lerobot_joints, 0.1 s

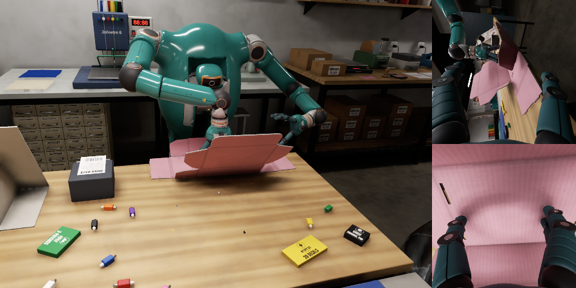R joints 81 33 -80 95 78 -79 -8, 421 -25 16, 1 0 -100, 5 100 0, 126, tips 0 -75 145, 12 74 147, -12 74 147. L joints -6 51 0 104 130 -67 -90, 327 247 76, 24 -95 -18, -4 18 -98, 126, tips 0 76 146, 12 -74 147, -12 -74 147. Torso joints 485. Base. Camera 1390 -321 564, -87 26 -43, 26 96 5
{"right_j1.pos": 81.3, "right_j2.pos": 32.9, "right_j3.pos": -80.3, "right_j4.pos": 94.6, "right_j5.pos": 78.1, "right_j6.pos": -79.2, "right_j7.pos": -8.3, "right_grip.pos": 100, "right_thumb_x.pos": 0.0, "right_thumb_y.pos": -75.3, "right_thumb_z.pos": 145.3, "right_index_x.pos": 11.5, "right_index_y.pos": 74.1, "right_index_z.pos": 146.7, "right_middle_x.pos": -11.5, "right_middle_y.pos": 73.9, "right_middle_z.pos": 146.6, "left_j1.pos": -5.7, "left_j2.pos": 50.7, "left_j3.pos": 0.5, "left_j4.pos": 103.9, "left_j5.pos": 129.7, "left_j6.pos": -67.0, "left_j7.pos": -90.0, "left_grip.pos": 100, "left_thumb_x.pos": 0.0, "left_thumb_y.pos": 75.7, "left_thumb_z.pos": 145.8, "left_index_x.pos": 11.5, "left_index_y.pos": -74.0, "left_index_z.pos": 146.6, "left_middle_x.pos": -11.5, "left_middle_y.pos": -74.0, "left_middle_z.pos": 146.6, "t1.pos": 485.0, "forward.pos": 0.0, "left.pos": 0.0, "turn_left.pos": 0.0}

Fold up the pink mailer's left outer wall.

{"right_j1.pos": 80.7, "right_j2.pos": 32.6, "right_j3.pos": -81.0, "right_j4.pos": 94.2, "right_j5.pos": 77.3, "right_j6.pos": -78.5, "right_j7.pos": -8.6, "right_grip.pos": 93, "right_thumb_x.pos": 0.0, "right_thumb_y.pos": -62.5, "right_thumb_z.pos": 149.3, "right_index_x.pos": 11.5, "right_index_y.pos": 65.7, "right_index_z.pos": 149.6, "right_middle_x.pos": -11.5, "right_middle_y.pos": 70.4, "right_middle_z.pos": 148.0, "left_j1.pos": -1.4, "left_j2.pos": 49.0, "left_j3.pos": -1.9, "left_j4.pos": 99.0, "left_j5.pos": 128.4, "left_j6.pos": -68.1, "left_j7.pos": -91.0, "left_grip.pos": 100, "left_thumb_x.pos": 0.0, "left_thumb_y.pos": 75.6, "left_thumb_z.pos": 145.9, "left_index_x.pos": 11.5, "left_index_y.pos": -74.1, "left_index_z.pos": 146.5, "left_middle_x.pos": -11.5, "left_middle_y.pos": -74.1, "left_middle_z.pos": 146.5, "t1.pos": 484.1, "forward.pos": 0.0, "left.pos": 0.0, "turn_left.pos": 0.0}
